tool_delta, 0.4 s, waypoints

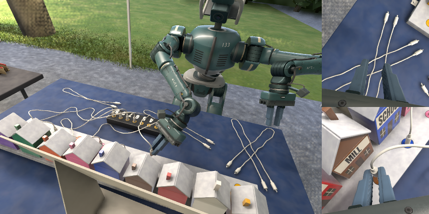R 10 510 390, -58 73 -36, -55 -2 84, 11. L 476 427 484, 3 90 -43, -100 0 -7, 24. Base. Camera 597, 4 62 79, 100 -7 0

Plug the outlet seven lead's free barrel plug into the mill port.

R495500506500500500489 L500500500 B500500500
